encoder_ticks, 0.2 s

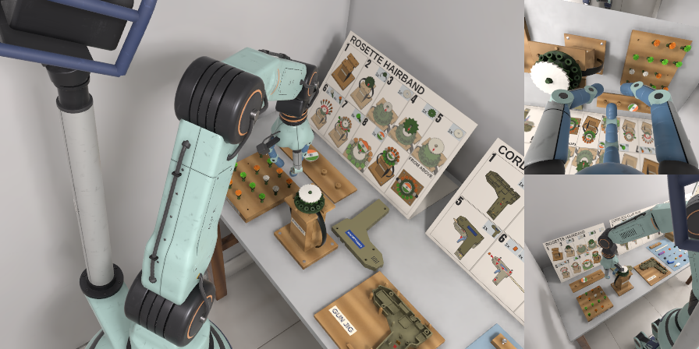R joints -28 13 108 -6 52 -37, 381 205 1004, -1 -2 -100, 36 93 -2, 30, tips 0 -22 146, 20 12 146, -20 12 146. Torso joints 261. Base. Camera -145 -451 1959, 36 53 -76, 83 -56 0
1724,2198,3274,1981,2645,1625,30,0,-22,146,20,12,146,-20,12,146,261,0,0,2048

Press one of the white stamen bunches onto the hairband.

1692,2264,3256,1981,2596,1610,25,0,-21,146,19,11,146,-18,10,146,261,0,0,2048
